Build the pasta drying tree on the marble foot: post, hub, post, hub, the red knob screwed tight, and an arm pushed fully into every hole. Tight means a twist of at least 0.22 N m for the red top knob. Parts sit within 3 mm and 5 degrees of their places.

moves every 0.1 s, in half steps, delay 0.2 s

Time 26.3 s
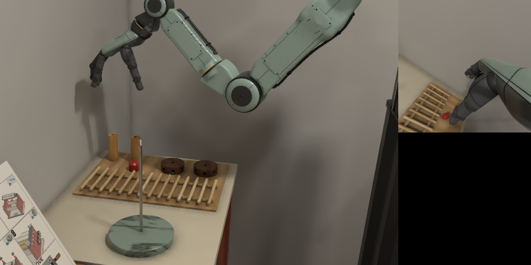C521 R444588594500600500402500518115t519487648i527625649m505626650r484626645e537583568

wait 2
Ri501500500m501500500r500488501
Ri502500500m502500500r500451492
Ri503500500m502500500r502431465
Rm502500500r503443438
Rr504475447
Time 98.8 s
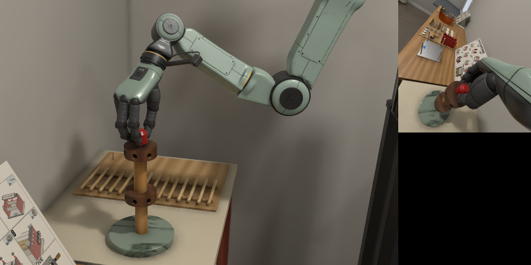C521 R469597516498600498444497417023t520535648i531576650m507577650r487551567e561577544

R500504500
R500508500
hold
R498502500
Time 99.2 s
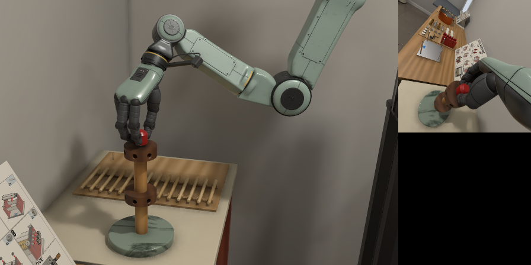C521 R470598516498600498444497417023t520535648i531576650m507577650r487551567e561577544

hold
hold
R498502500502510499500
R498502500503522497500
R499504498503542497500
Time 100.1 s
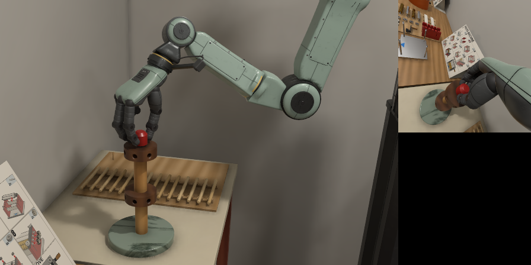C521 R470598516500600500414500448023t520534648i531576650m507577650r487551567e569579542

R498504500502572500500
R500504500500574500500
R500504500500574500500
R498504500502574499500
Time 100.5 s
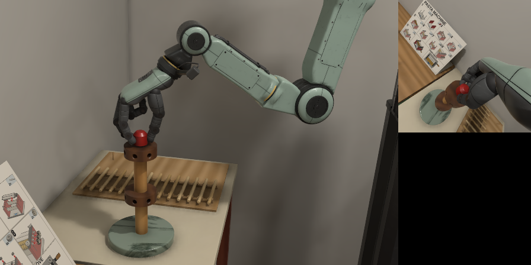C521 R470598516499600499400499501023t520534648i531576650m507577650r487551567e574580539

R498504500502576499500
R500504500500580498500
R500504500500584498500
R498504500502578499500
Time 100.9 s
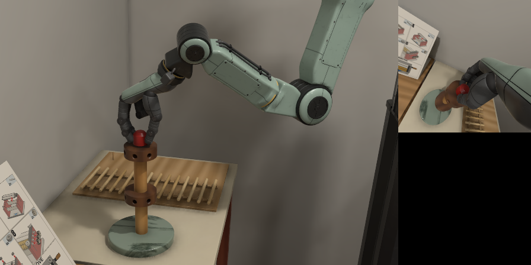C521 R470598516499600499417500555023t519534648i531576650m507577650r487551567e568579533

R500504500502568499500
R500502500500544498500
R500502502500518498500
hold
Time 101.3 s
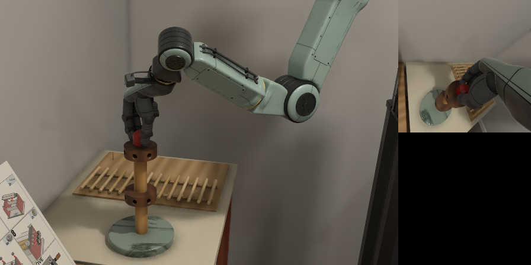C521 R469598516499600500452499588023t519534648i531576650m507577650r487551567e559574526

hold
R500500500t502518495i498491497m500491497r500501500
R500498500t500504499i500498499m500498499r500501500
R500496500498496500500t500499500i500501500m500500499r500499500
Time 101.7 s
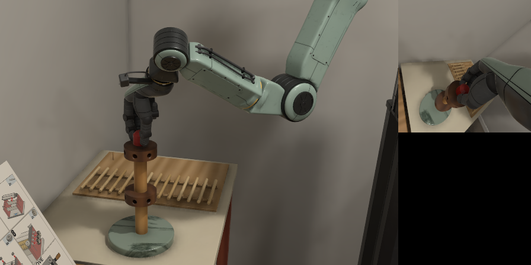C521 R469598516499600500453499588023t519534648i531576650m507577650r487551567e558574526

R502494500498490500500m500501500r500499500
R502494500500468500500t500500499
R500496500500444500500t500500499i500501500m500501500
R500498500500428500500t500497500i500503500m500503500
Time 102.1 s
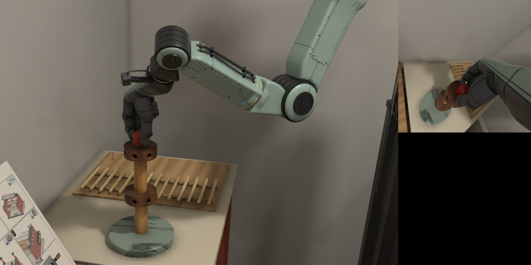C521 R469597516500600500443500582028t519531649i531578650m507579650r487550567e561575527

R502498500500420502500t500494501i500508500m500507500r500499504
R501500502498420501500r500499506
R500500502498422501500t500498500m501503500r500499507
R498500500500424502500i500501500r500499507
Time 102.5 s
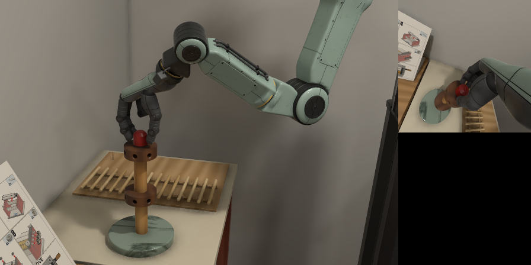C521 R470597516500600500408500538040t519526649i531585650m507585650r487549571e570579535

R500500500500426502500r500499506
R500500500498426501500
R500500500498426500500
R500498500498426500500
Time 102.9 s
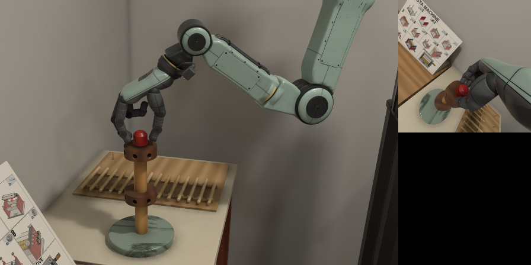C521 R470597516500600501402500482040t519527649i531586650m508585650r487548579e573580540

R500498500498426500500
R498500501498424500500
R498500501498422500500
R500498500498418500500
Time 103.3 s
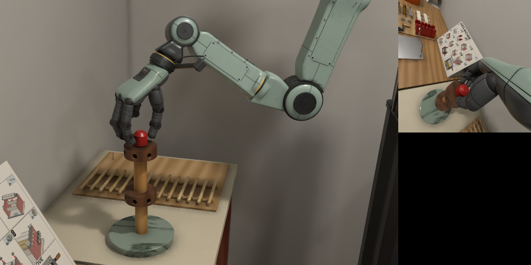C521 R470597516500600501426500432040t519527649i531586650m508585650r487548579e565578543

R500498500498412500500
R500498502499414498500
R498498501500426498500
R498498500500448500500
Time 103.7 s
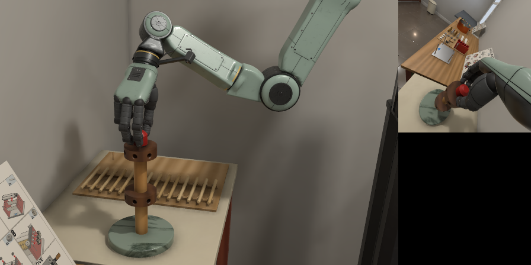C521 R470597516499600500481500402040t519527649i531586650m508585650r487548579e550572545

R500498498498476500500
R502498500500494498500
R502498500
hold
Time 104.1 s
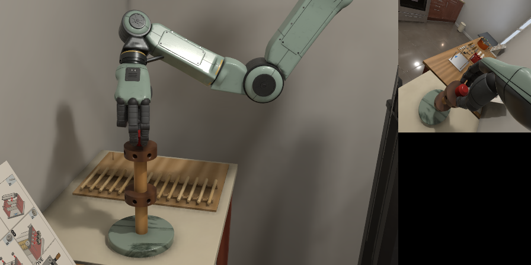C521 R469597516499600500505500400040t519527649i531586650m508585650r487548579e543569545

Rt500503500i500497500m500497500
Rt500505500i500495500m500495500
Ri500495500m500495500
R502500500500502500500t500504500i500495500m500495500
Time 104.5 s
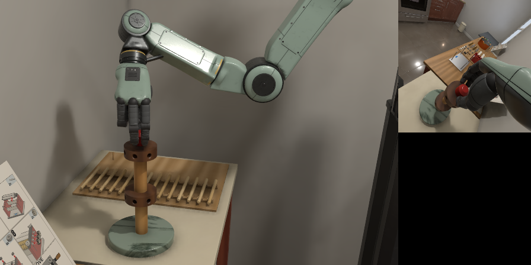C521 R469597516500600500505500400037t519528649i531584650m508584650r487548579e543569545

Rt500499500i500495500m500495500
R500500500500502500500i500495500m500498500
R500500502500504500500t500501500i500499500
R500500502500506500500t501507499i499498499m500497499r500500499
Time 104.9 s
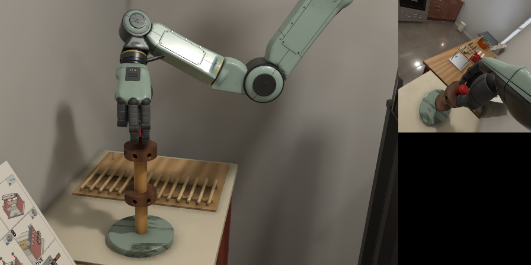C521 R470597516500600500504500400029t519530649i531578650m508579650r487548579e544569545

R500500502500518500500t501511498i499496499m500495498r500500496
R500500502500542500500t501508498i499496499
R502500500500566500500t501508498r500500496
R502500500500580502500i499495498m499495498r500500497
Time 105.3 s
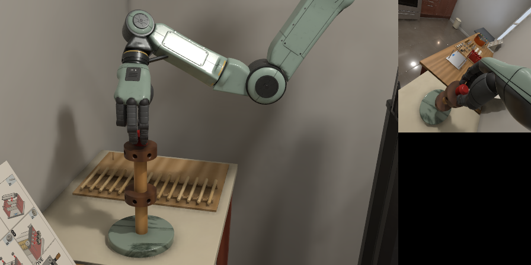C521 R469597516500600500487501401027t519533648i531578650m509578650r487548576e548571545

R500500500500586502500t501510498i499494498m499494498r500500497
R500500500500584500500t501511497i499494498m500493497r500501497
R500500500500580500500r500501497
R500500500501576502500t501511498r500501497
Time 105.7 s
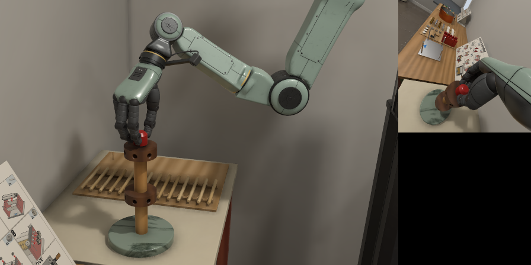C521 R470597516501600500431500427026t519533648i531578650m508578650r487549572e563578543

R500498500501574502500r500501497
R500498500501574502500
R500500500500574500500m499494498r500502499
R500500500500572500500
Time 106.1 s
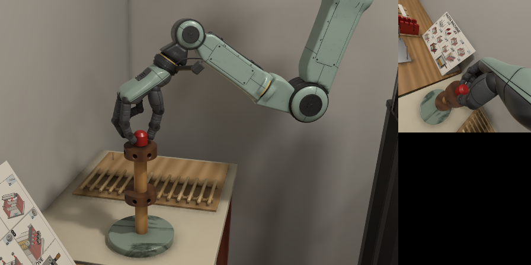C521 R470597516500600500403500477026t519533648i531577650m509578650r487550568e572580540

R500500500502574500500
R500500500502576500500
R500500500502576500500
R500500500502580500500
